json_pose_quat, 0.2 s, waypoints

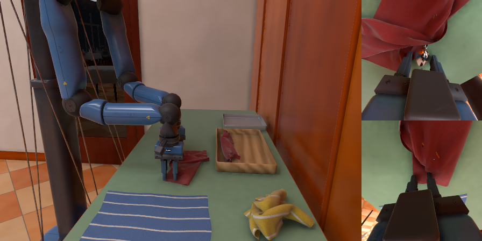R 422 -227 14, 0 0 -100, 100 0 0, 27. L 406 -68 17, 0 0 -100, -91 -40 0, 49. Base. Camera 568 -1043 468, -12 95 -29, 99 13 -1
{"right": {"position": [0.422, -0.227, 0.014], "rotation": [0.000, -0.709, -0.705, 0.002], "gripper": 0.027}, "left": {"position": [0.406, -0.068, 0.017], "rotation": [0.001, -0.838, 0.546, 0.000], "gripper": 0.049}, "base": [0.000, 0.000, 0.000]}

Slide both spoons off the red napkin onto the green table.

{"right": {"position": [0.421, -0.227, 0.011], "rotation": [-0.001, -0.709, -0.706, 0.002]}, "left": {"position": [0.407, -0.068, 0.014], "rotation": [0.001, -0.838, 0.546, -0.001]}}
